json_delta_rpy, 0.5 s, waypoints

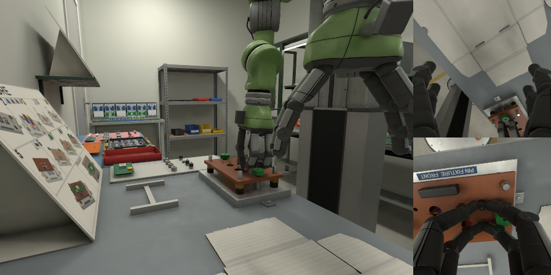R 349 128 69, 7 -1 -100, 9 100 0, 7, tips 19 -11 145, 18 11 145, -18 6 146, -18 -4 146. L 404 398 173, 0 0 -100, 83 -56 0, 126, tips 18 74 147, 18 -74 147, -18 -74 147, -18 74 147. Base. Camera 661 585 228, -38 -91 -16, -92 39 -1

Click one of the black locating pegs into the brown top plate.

{"right": {"position": {"x": 0.1, "y": 0.4, "z": 2.1}, "rotation": {"roll": 0.1, "pitch": -0.5, "yaw": -0.1}, "grip": 0.00, "thumb": {"thumb_x": 0.0, "thumb_y": 5.9, "thumb_z": -2.8}, "index": {"index_x": 0.0, "index_y": -9.5, "index_z": -4.3}, "middle": {"middle_x": 0.0, "middle_y": -9.5, "middle_z": -5.0}, "ring": {"ring_x": 0.0, "ring_y": 9.5, "ring_z": -5.0}}, "left": {"position": {"x": 0.0, "y": 0.3, "z": 0.2}}}
